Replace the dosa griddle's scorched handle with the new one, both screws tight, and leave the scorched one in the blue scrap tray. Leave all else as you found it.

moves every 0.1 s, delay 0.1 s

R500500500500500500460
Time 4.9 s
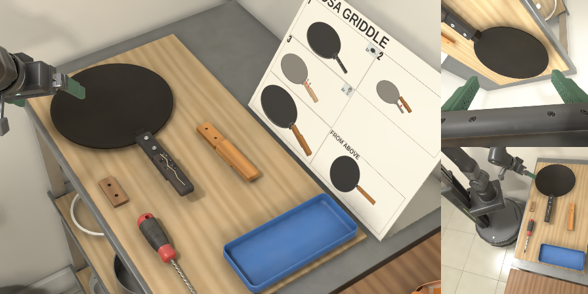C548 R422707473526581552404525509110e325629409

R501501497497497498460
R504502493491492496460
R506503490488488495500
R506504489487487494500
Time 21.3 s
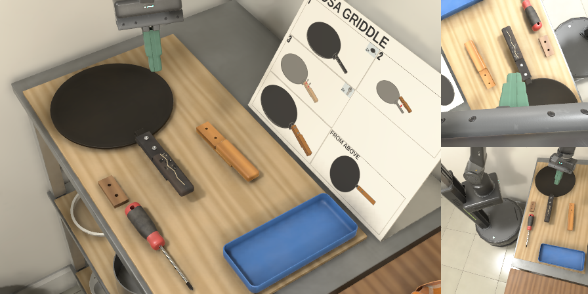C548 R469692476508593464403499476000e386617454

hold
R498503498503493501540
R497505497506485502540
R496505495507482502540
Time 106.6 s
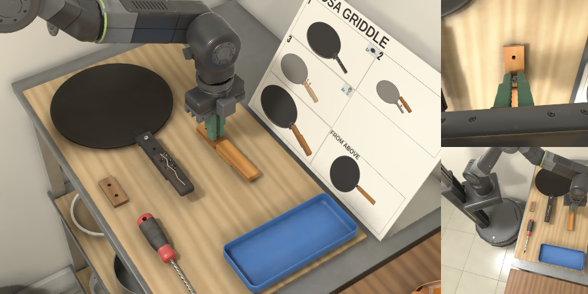C548 R495742484500600500578500562008e416640460

hold
hold
hold
hold
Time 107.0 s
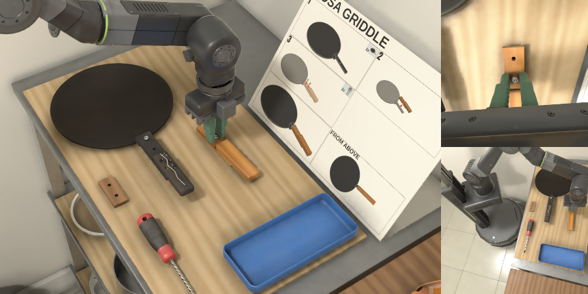C548 R495743484500600500578500562014e417641461

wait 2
R498491499
R498482499
R493472499501503500500
R486469498500506500500
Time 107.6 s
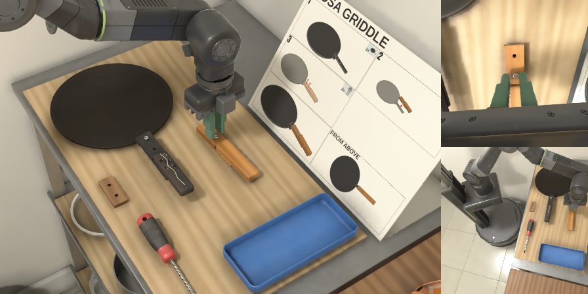C548 R495739484500600500579500562014e416639460

R475474495500511500500
R465484493500515500500
R460492493500517500500
R460495493500517500500
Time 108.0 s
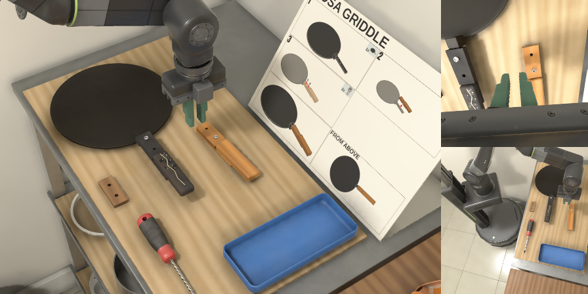C548 R484730482500600500588500547014e407630456

R461497492500517500500
R462498492500516501500
R466499494500514501500
R473500495500511500500
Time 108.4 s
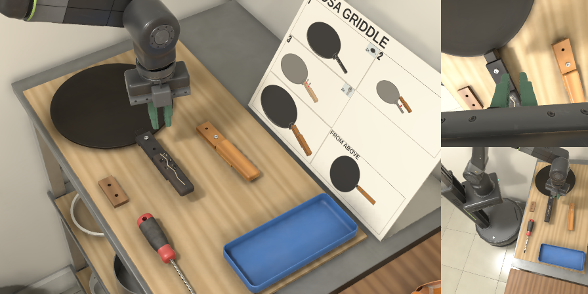C548 R468729478500600500597500524014e395621452

R482502497500507500500
R490504498500508500500
R496504499500525501500
R498501500500544501500
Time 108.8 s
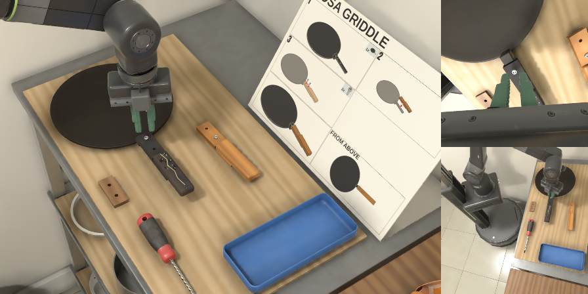C548 R461730477500600500600500501014e390618451

R499499500500553500500
R499499500499555500500
R499499500500556500500
R499499500500556500500
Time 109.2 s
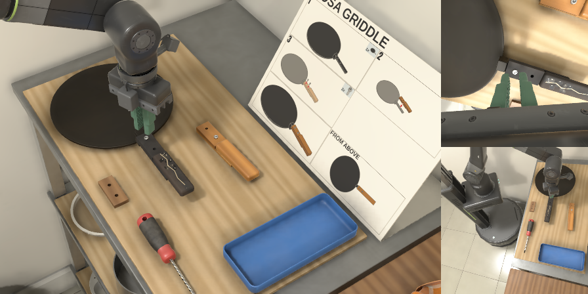C548 R461730477500600500570500429014e390618451

R499499499500556500500
R499499499500556500500
R499500499500556500500
R499499500500556500500
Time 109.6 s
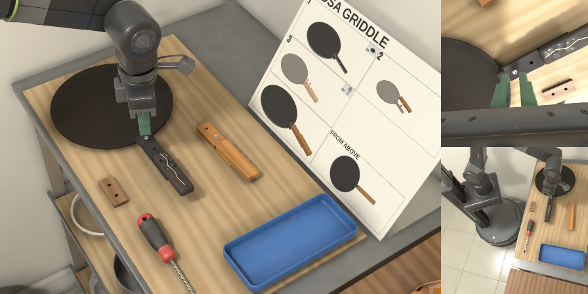C548 R461730477500600500506500400014e390618451

R499499500500556500500
R499499500500555500500
R499499499500555500500
R499499500500556500500
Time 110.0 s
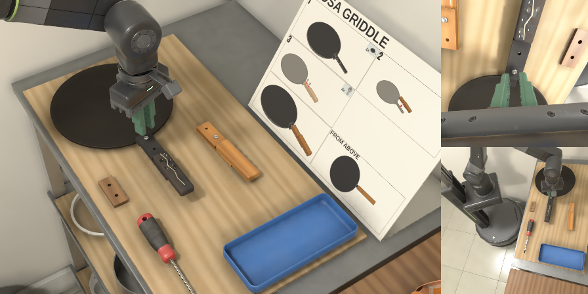C548 R462730477500600500431500427014e391618451

R498499500500556500500
R498500500500556500500
R499500499500556500500
R499499499500556500500
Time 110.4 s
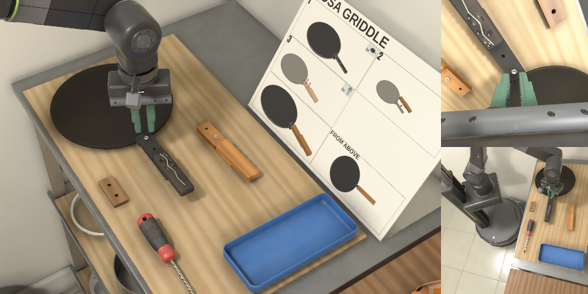C548 R461731477499600500400499501014e391618451

R499499500500556500500
R499499500500552500500
R499499500500533499500
hold
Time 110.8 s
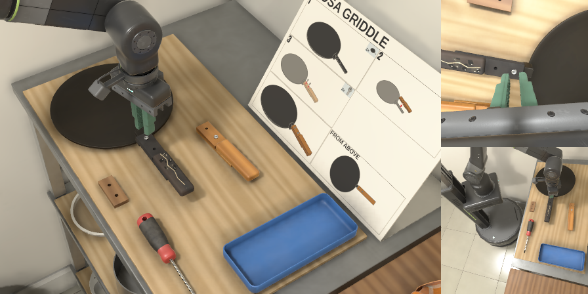C548 R462730477499600500429499570014e391618451

hold
R499499499500500500500
hold
hold
R499500500
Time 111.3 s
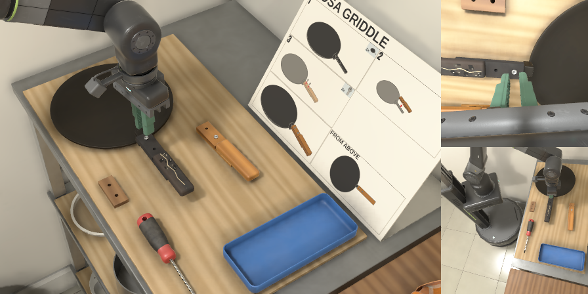C548 R462730477500600500432500574014e390618451

R499505500
R498510500
R498512499
R499510499
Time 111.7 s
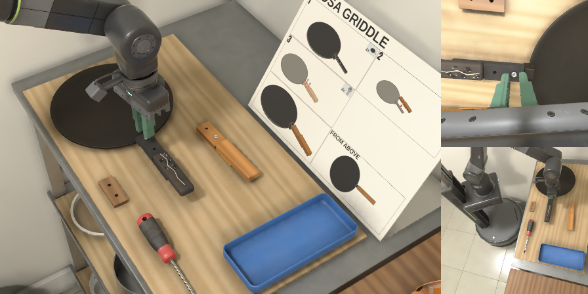C548 R461733477500600500432500573014e391619452

R499508500
R499506500
hold
hold
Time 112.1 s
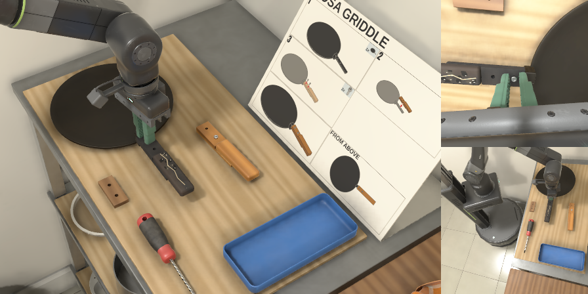C548 R462737477500600500432500573014e393620453

R499499499500500500486
hold
hold
hold
R499499500500496500500
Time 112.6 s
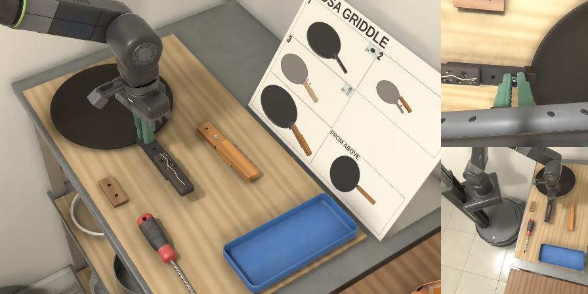C548 R462737477500600500432500573008e393620453

R499499500500477500500
R499499500500457500500
R499499500500447500500
R499499500500445500500
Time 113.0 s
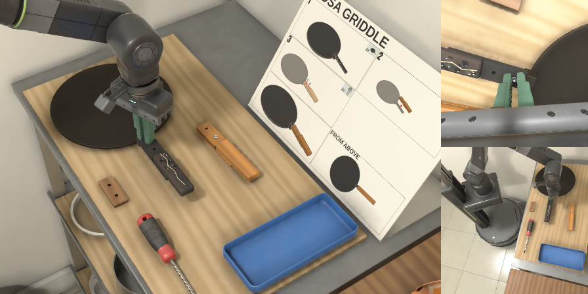C548 R462737477499600500412500548008e394620453

R499499500501444500500
R499499500501444500500
R499499500501445499500
R499499500500445499500
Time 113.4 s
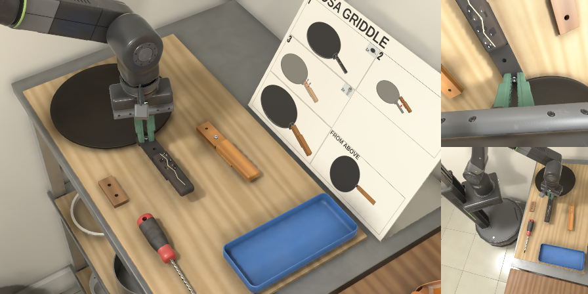C548 R462737477499600500405499469008e394620453

R499499500500444500500
R499499500500444500500
R499499500500445500500
R499499500500445500500
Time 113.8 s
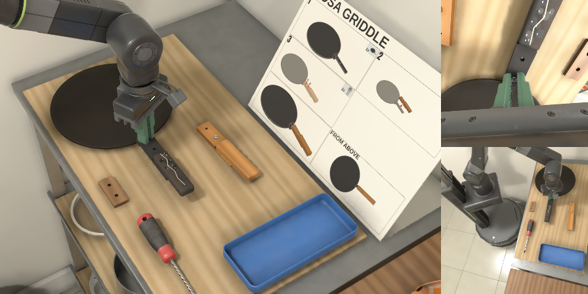C548 R462737477499600500458500409008e394620453

R499499500500444500500
R499499500500444499500
R499499500501445499500
R499500500501445500500
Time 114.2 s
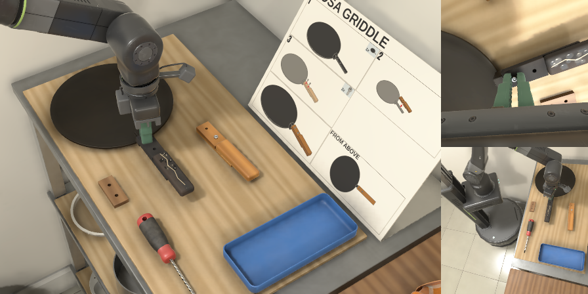C548 R462737477500600500537500407008e393620453

R499500500500444500500
R499500500500444500500
R499500500500445500500
R499500500500445499500
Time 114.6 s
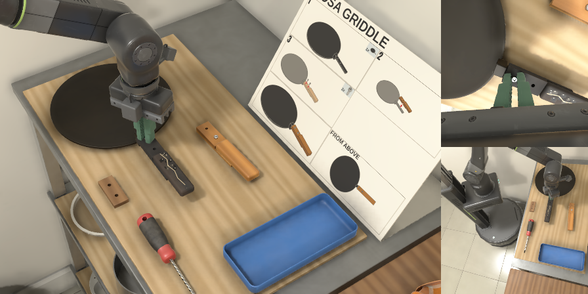C548 R462737477499600500593501464008e394620453

R499500500500444499500
R499500500500444500500
R499500500500445500500
R499500500501445500500
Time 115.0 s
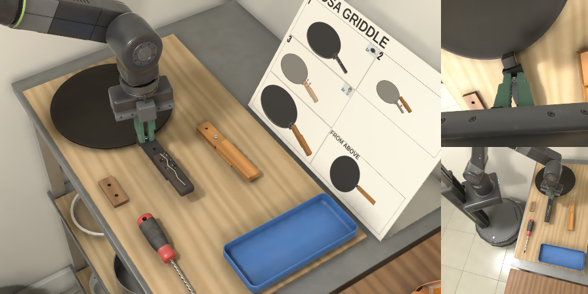C548 R462737477500600500590500543008e393620453

R499500500501444500500
R499500500500444499500
R499500500500445499500
R499500500500448500510
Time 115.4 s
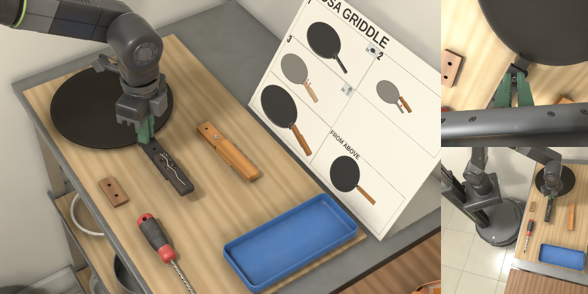C548 R462737477500600500520500598008e393620453

R499500500500467500506
hold
R499500500501498500500
hold
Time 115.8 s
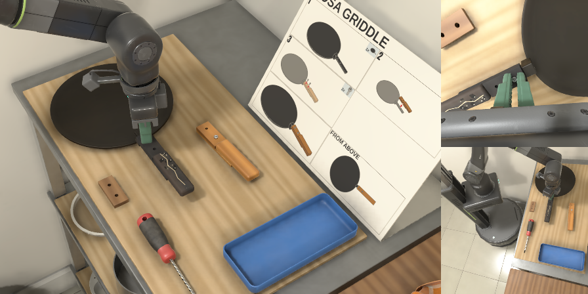C548 R462737477500600500481500598008e393620453

hold
R499499499500505500500
R498499499500523500500
R498499500500543500500
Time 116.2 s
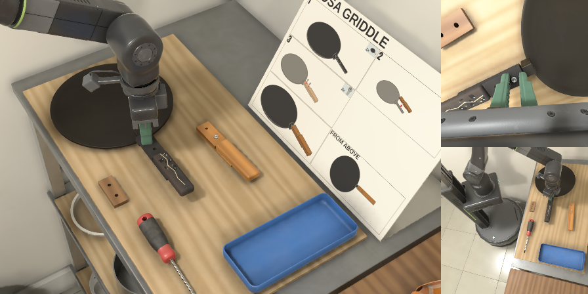C548 R462737477499600500483499599014e394620453

R499499500500553500500
R499499500499555500500
R499499499499556500500
R499499500500556500500
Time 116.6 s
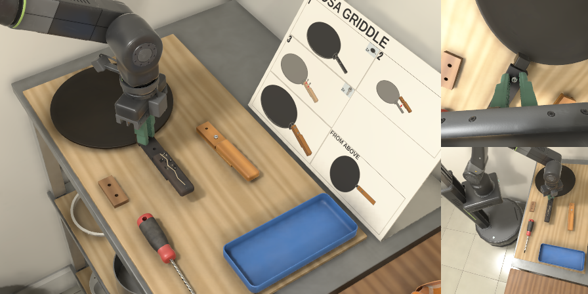C548 R461737477500600500551500586014e393620453

R499499500500556500500
R499499500500556500500
R499500499500555500500
R498499499500555500500
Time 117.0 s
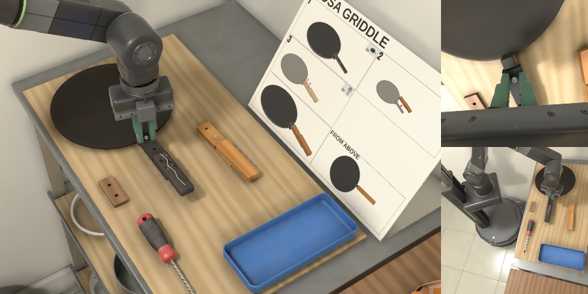C548 R462737477500600500598500521014e393620453

R498499500500555500500
R499499500500556500500
R499500499500556500500
R499499499500556500500
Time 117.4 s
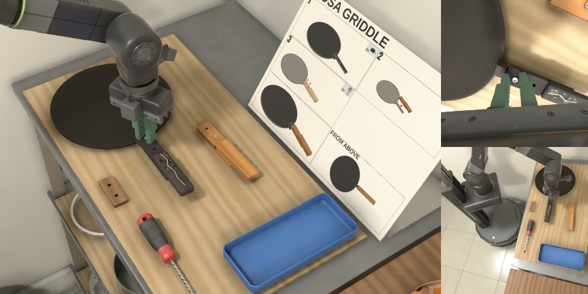C548 R461737477500600500582500443014e393620453

R499499500500555500500
R499499500500555500500
R499499500500555500500
R499499500500556500500
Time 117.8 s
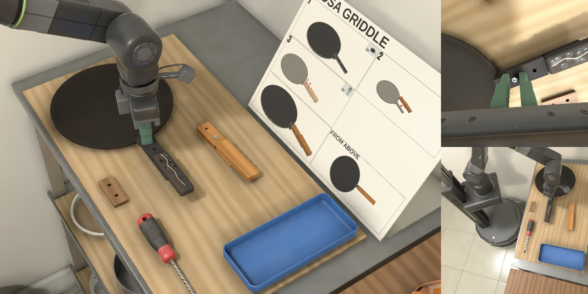C548 R462737477500600500515500401014e393620453

R499499500500556500500
R498499499500555500500
R498499499500555500500
R499499499500556500500
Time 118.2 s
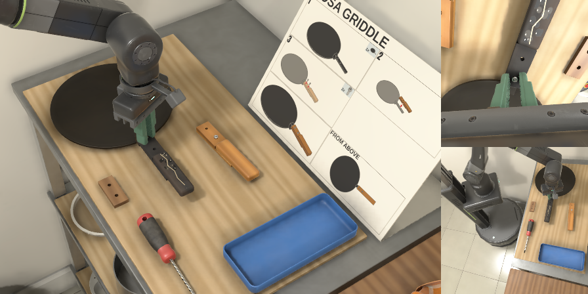C548 R461737477500600500438500421014e393620453

R499500500500556500500
R499500500500555500500
R499499500500555500500
R499499499500556500500
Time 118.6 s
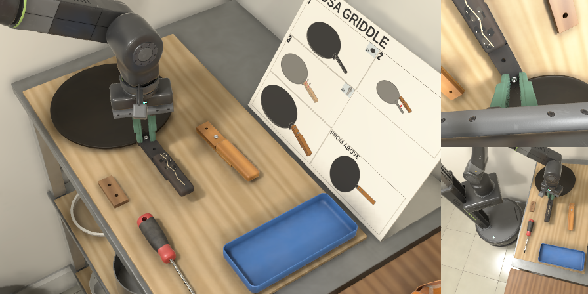C548 R461737477499600500400499502014e394620453

R499499499500556500500
R499499500500552499500
R499499500500533499500
R498499500500512500500
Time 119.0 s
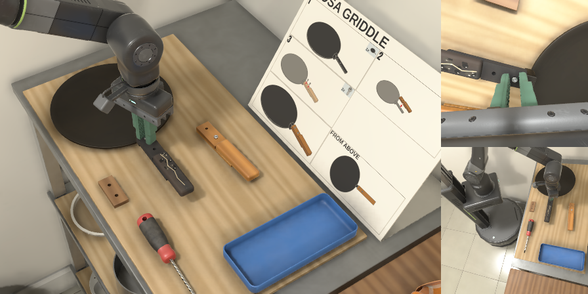C548 R462737477500600500425500566014e394620453

hold
R499499500500500500486
hold
hold
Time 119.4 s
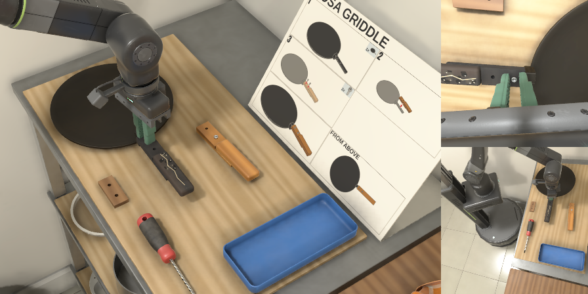C548 R461737477500600500432499574014e393620453

hold
hold
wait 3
R499499499500477500500
R499499499500454500500
